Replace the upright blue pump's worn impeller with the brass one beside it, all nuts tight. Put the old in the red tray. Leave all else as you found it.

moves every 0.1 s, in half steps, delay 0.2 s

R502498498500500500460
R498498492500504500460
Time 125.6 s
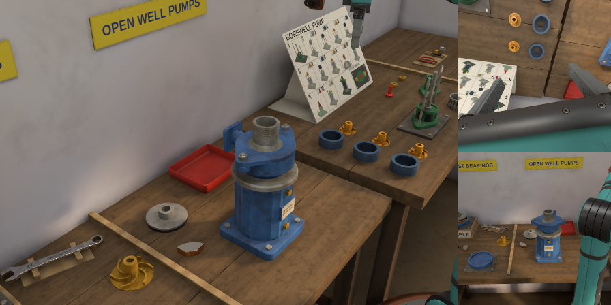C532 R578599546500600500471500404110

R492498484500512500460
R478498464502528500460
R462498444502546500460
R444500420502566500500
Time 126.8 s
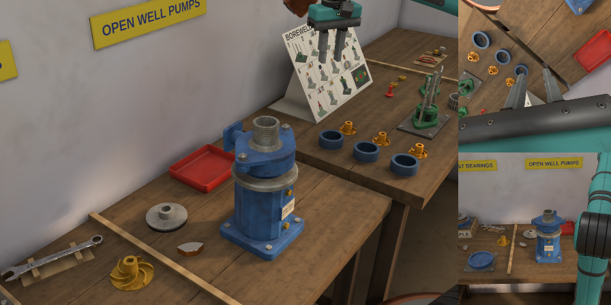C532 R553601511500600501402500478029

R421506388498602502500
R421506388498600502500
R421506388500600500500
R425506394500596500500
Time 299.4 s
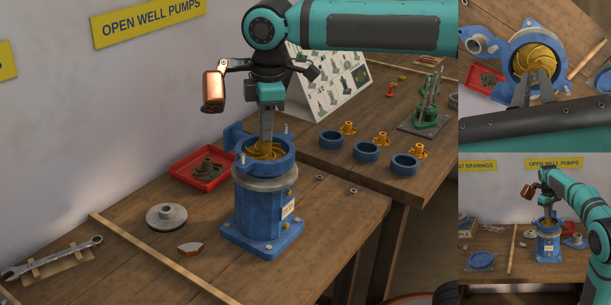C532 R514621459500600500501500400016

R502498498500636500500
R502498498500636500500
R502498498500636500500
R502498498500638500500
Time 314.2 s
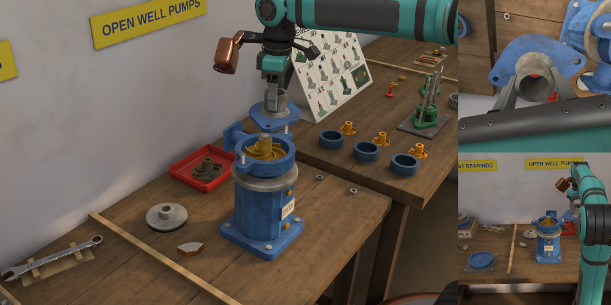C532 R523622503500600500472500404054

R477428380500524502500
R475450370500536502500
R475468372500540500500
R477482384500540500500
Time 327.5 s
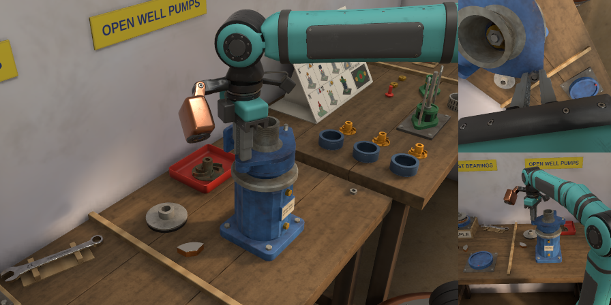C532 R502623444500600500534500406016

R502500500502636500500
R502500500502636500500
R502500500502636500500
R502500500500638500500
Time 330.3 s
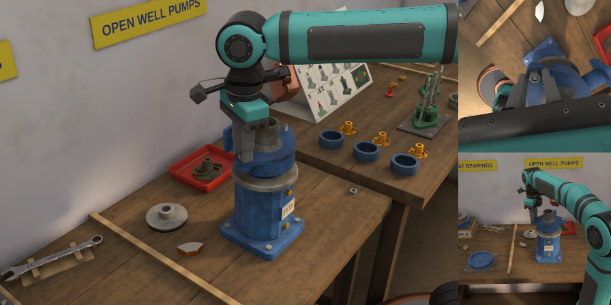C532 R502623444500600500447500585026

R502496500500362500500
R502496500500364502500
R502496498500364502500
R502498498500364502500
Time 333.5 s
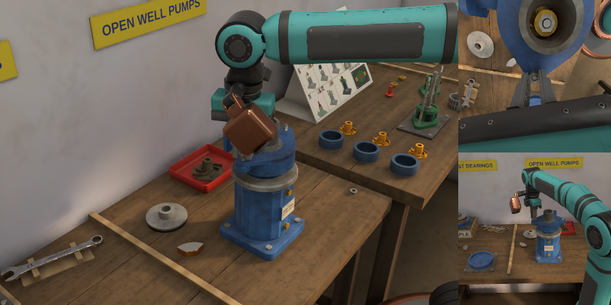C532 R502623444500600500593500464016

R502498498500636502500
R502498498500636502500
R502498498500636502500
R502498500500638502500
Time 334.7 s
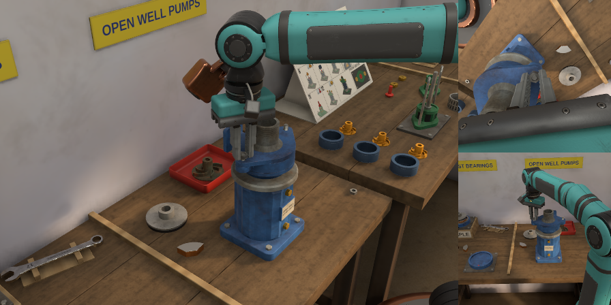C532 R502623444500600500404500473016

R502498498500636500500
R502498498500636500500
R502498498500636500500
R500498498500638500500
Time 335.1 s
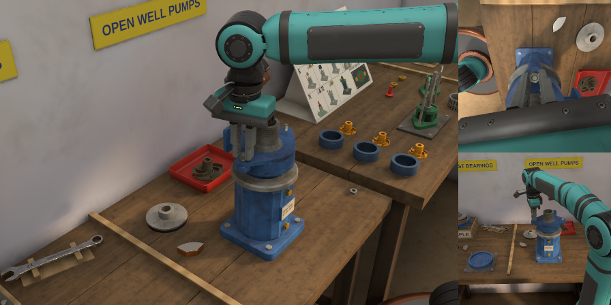C532 R502624444500600500415500553016

R500498498500638500500
R500498498500616500500
R500498498500572500500
R500498498500532500500
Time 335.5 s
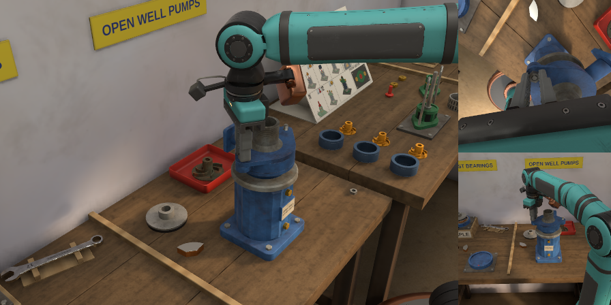C532 R502624444500600500482500598016

hold
hold
hold
R502498498500500500500
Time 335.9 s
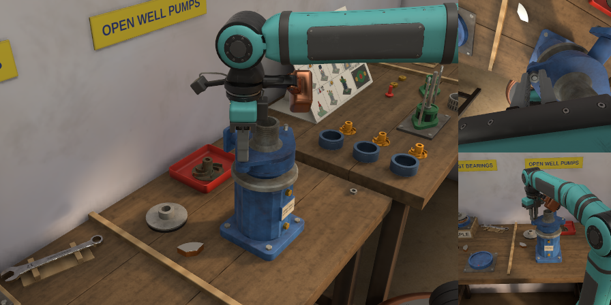C532 R502624444500600500504500600016

hold
hold
hold
R502498498500500500500
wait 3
R502498498500498500510
hold
hold
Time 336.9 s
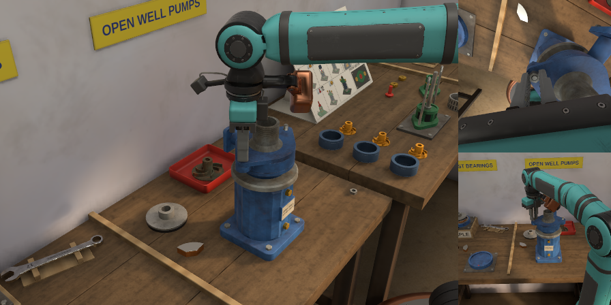C532 R502624444500600500505500600016

R502498500
R502498500500492500500
R502498500500460500500
R500498500500422500500
R500498500500392500500
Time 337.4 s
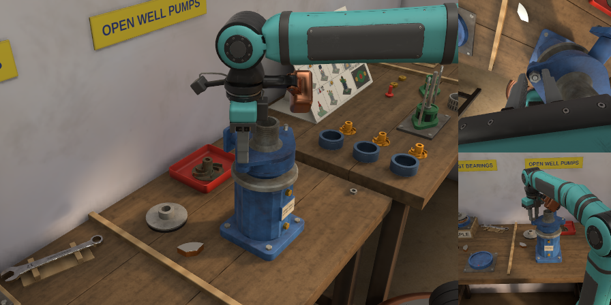C532 R502624444500600500503500600026

R500498500500376500500
R502498500500368500500
R502496500500364500500
R502496500500364502500
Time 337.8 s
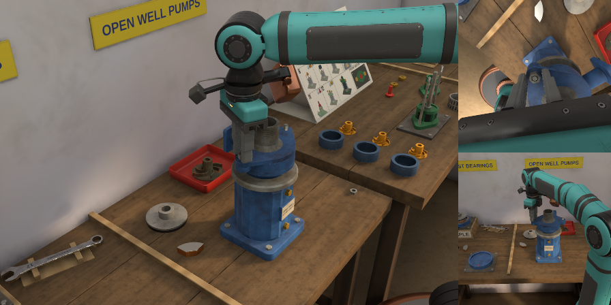C532 R502624444500600500459500591026

R502498498500364502500
R502498498500362502500
R502498500502362500500
R502498500502362500500
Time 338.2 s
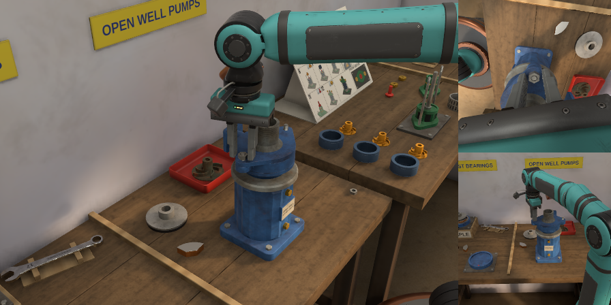C532 R502623444500600500403500522026

R502498500500364500500
R502498500500364500500
R502498500498364500500
R502498500498362500500
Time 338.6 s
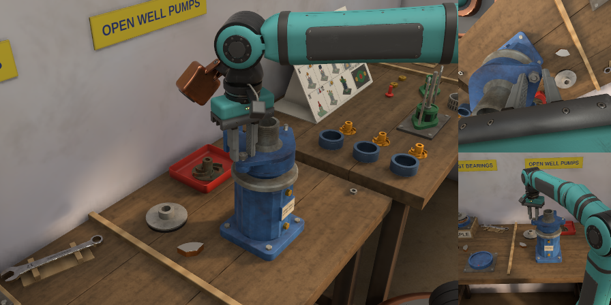C532 R502624444500600501418501443026

R502498500498362500500
R502498500500362502500
R502498500500364502500
R502498498500364500500
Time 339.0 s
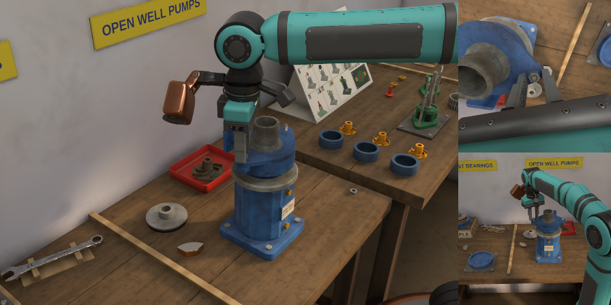C532 R502624444500600500487500401026

R502498500500364500500
R502498500500362498500
R502498500500362500500
R502498500500362498500
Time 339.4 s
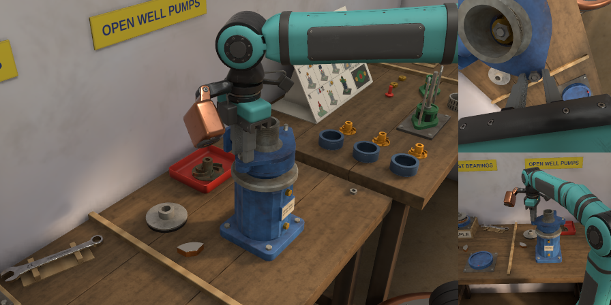C532 R502624444500600500564501423026

R502498500500364500500
R502498500500364498500
R502498498500384500500
R502498498500426500500
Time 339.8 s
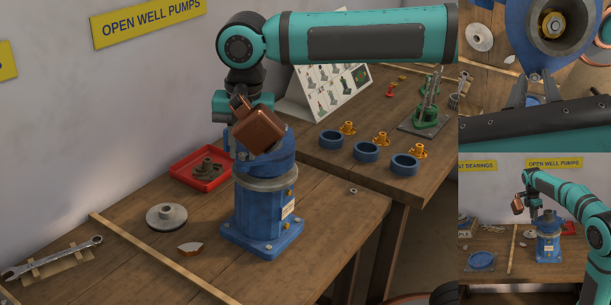C532 R502624444500600500599500486026

R502498498500468500474
R502498500
hold
hold
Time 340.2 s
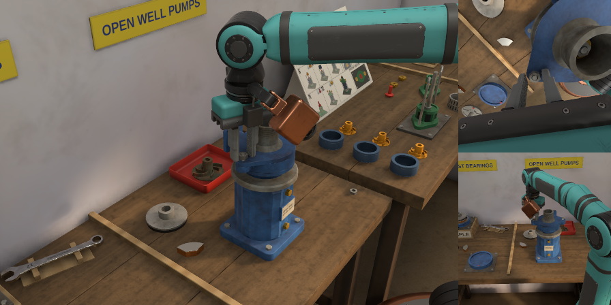C532 R502624444499600500588501547018

R500498500500522500500
R500498500500566500500
R500498500500606500500
R500498500500630500500
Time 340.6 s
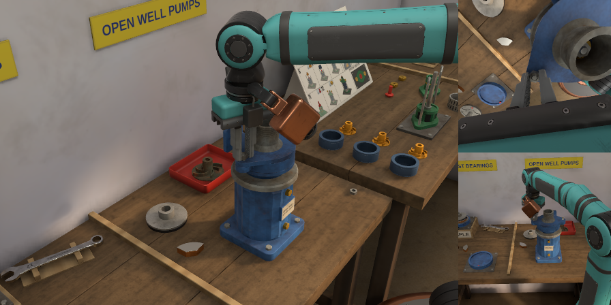C532 R502624444500600500588500547016

R502498500500636500500
R502498500500638500500
R502498500500638502500
R502498500500638502500
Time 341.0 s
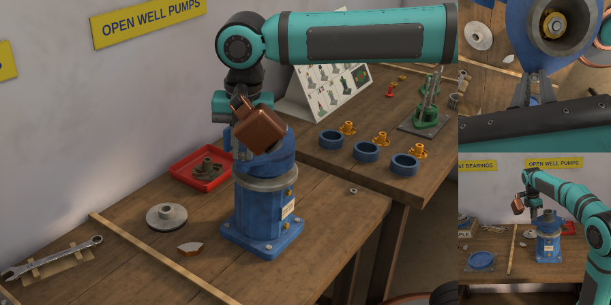C532 R502624444500600500599500488016

R502498500500638502500
R502498500500638500500
R502498500500636500500
R502498500502636500500
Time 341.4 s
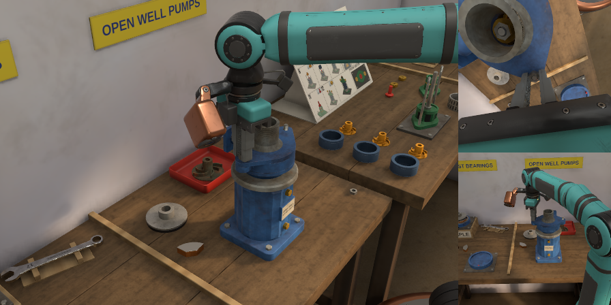C532 R502624444500600500549500413016

R502498498502636500500
R502498498502638500500
R502498498500638500500
R502498498500638500500
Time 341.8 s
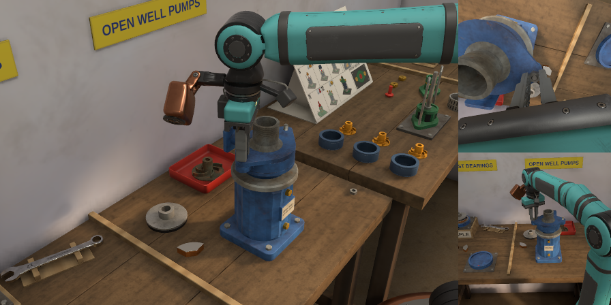C532 R502624444500600500469500405016

R502498498500636500500
R502498498500636500500
R502498498500636500500
R502498498500638500500
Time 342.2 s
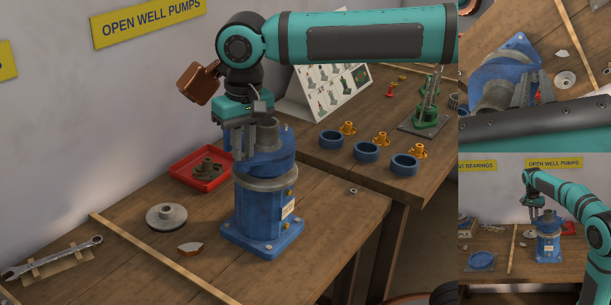C532 R502624444500600500409500460016

R502498498500638500500
R500498498500638500500
R500498498500636500500
R500498498500636500500
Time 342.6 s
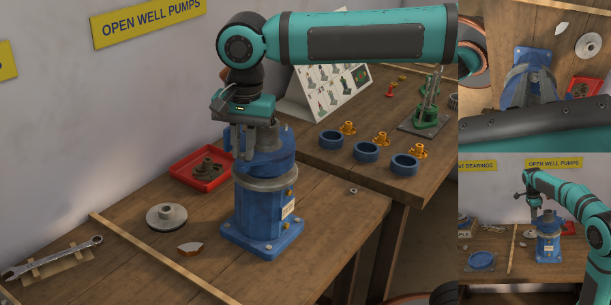C532 R502624444500600500408500540016

R500498498500636500500
R500498498500624500500
R500498498500582500500
hold
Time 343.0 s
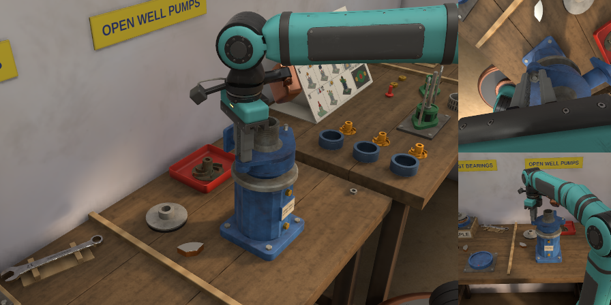C532 R502624444500600500458500591016

hold
hold
hold
R502498500500500500500
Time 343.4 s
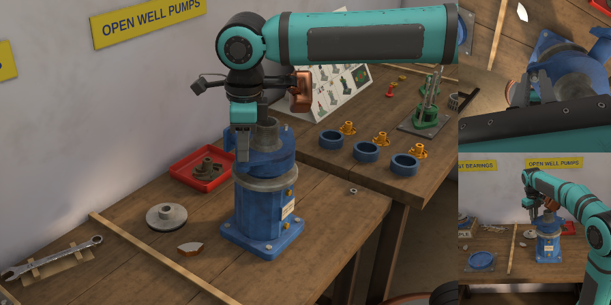C532 R502624444500600501503499600016

hold
hold
hold
R502498498500500500510
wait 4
R502498500
R502498500500492500500
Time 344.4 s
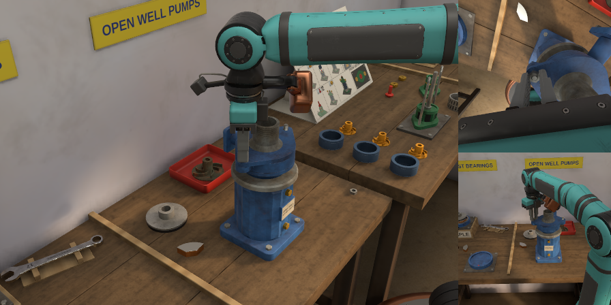C532 R502624444500600501504499600026

R500498500498456500500
R500498500498414500500
R500498500500382500500
R502496500500368502500
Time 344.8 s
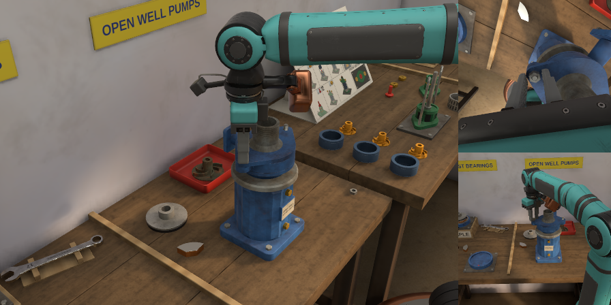C532 R502624444500600501501499600026

R502496498500364502500
R502498498500362500500
R502498500502362500500
R502498500502362500500
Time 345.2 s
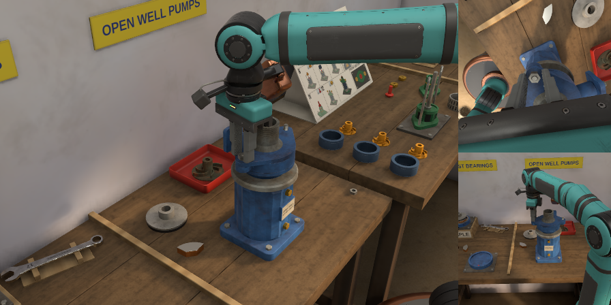C532 R502624444500600500429500571026

R502498500500364502500
R502498500500364500500
R502498500500364500500
R502498500500362500500
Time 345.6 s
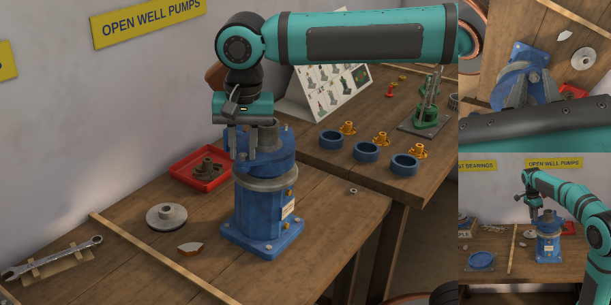C532 R502624444500600500400500495026

R502498498500362500500
R502498500500362500500
R502498500498364500500
R502498500498364500500
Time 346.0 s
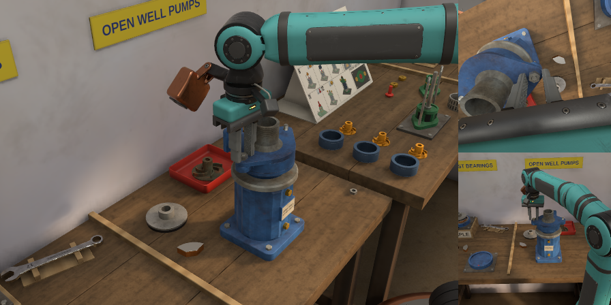C532 R502624444500600501436501423026

R502498500498364500500
R502498500500362500500
R502498500500362500500
R502498498500362500500
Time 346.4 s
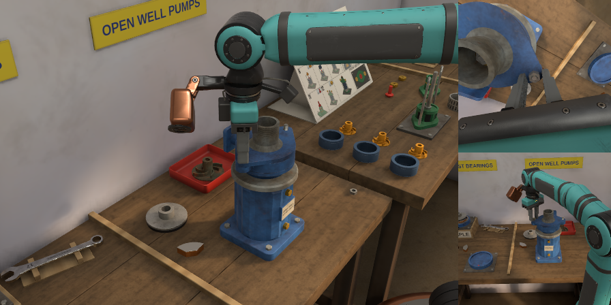C532 R502624444500600500514500401026

R502498498500364500500
R502498500500364500500
R502498500500364500500
R502498500500362498500
